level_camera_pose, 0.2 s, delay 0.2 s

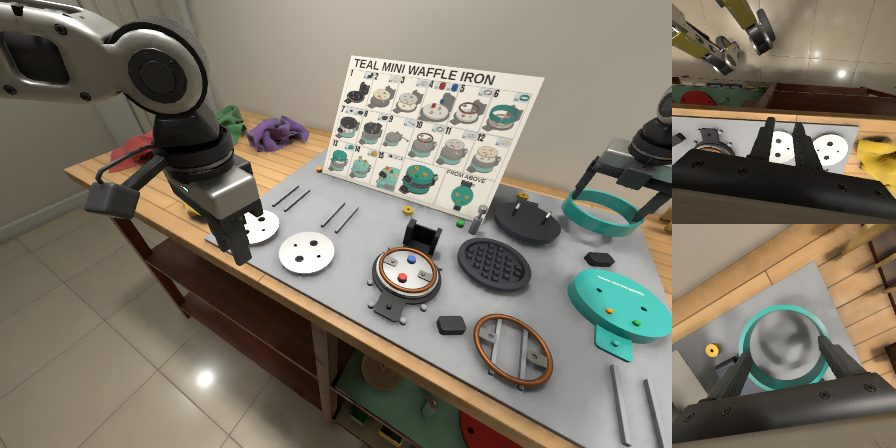R 545 326 425, 16 98 15, 69 0 -72, 91. L -134 256 238, 0 100 0, -76 0 65, 26. Base. Head 1 42. Camera 407, 0 67 74, 100 0 0
R636582356516598515569500428091 L466564309500600500424500565026 B500500500 E500500

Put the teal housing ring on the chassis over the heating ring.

R619567354516598515569500428095
